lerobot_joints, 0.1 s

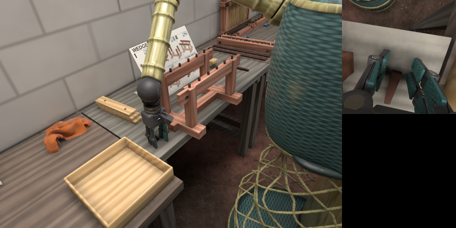R joints 117 1 48 110 -71 -44 -61, 571 144 818, 0 0 -100, 47 88 0, 43. Torso joints 620. Base. Camera 199 738 1438, 37 -72 -59, -92 -38 -10
{"j1.pos": 117.4, "j2.pos": 0.5, "j3.pos": 47.8, "j4.pos": 110.4, "j5.pos": -71.1, "j6.pos": -44.3, "j7.pos": -61.1, "grip.pos": 38, "t1.pos": 619.8, "forward.pos": 0.0, "left.pos": 0.0, "turn_left.pos": 0.0}

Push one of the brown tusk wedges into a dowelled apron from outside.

{"j1.pos": 117.5, "j2.pos": 0.6, "j3.pos": 47.9, "j4.pos": 110.4, "j5.pos": -71.1, "j6.pos": -44.4, "j7.pos": -61.2, "grip.pos": 3, "t1.pos": 619.7, "forward.pos": 0.1, "left.pos": 0.0, "turn_left.pos": 0.0}
